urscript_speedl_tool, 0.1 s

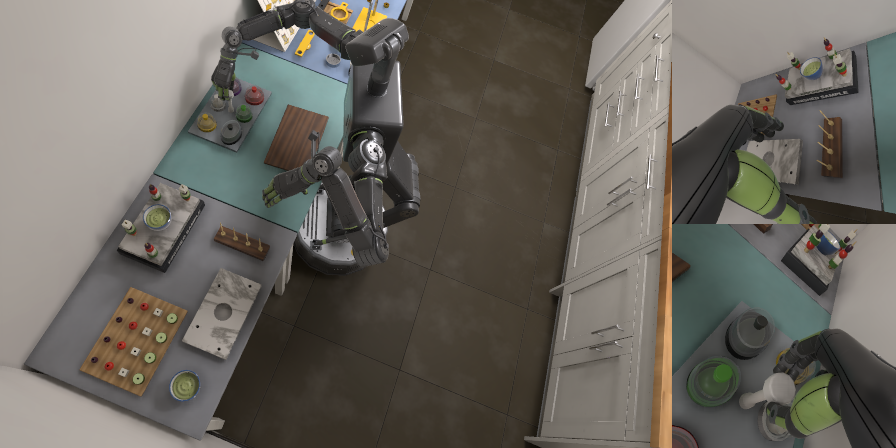R -253 1469 1219, 1 100 1, -34 1 -94, 27, tips 14 27 124, 24 69 125, 6 69 125, -10 40 64, -21 39 57. L -2 1207 638, 0 100 1, 98 0 18, 96, tips 15 12 123, 21 -106 124, 4 -106 125, -13 -107 122, -28 -104 102. Base. Camera 1593, 11 91 41, 99 -12 0

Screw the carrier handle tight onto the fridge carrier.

speedl(in_tool([0.001, -0.005, 0.004, -0.03, 0.00, 1.32]), a=5) # right
rq_move(222) # right
set_thumb([-0.007, 0.013, -0.007]) # right
set_index([0.005, -0.016, -0.012]) # right
set_middle([0.004, -0.017, -0.010]) # right
set_ring([0.000, 0.000, -0.013]) # right
set_little([-0.003, 0.001, -0.013]) # right
speedl(in_tool([0.000, 0.000, 0.000, 0.00, 0.00, 0.00]), a=5) # left
rq_move(0) # left
set_thumb([0.000, 0.000, 0.000]) # left
set_index([0.000, 0.000, 0.000]) # left
set_middle([0.000, 0.000, 0.000]) # left
set_ring([0.000, 0.000, 0.000]) # left
set_little([0.000, 0.000, 0.000]) # left
set_base([0.000, 0.000, 0.00])
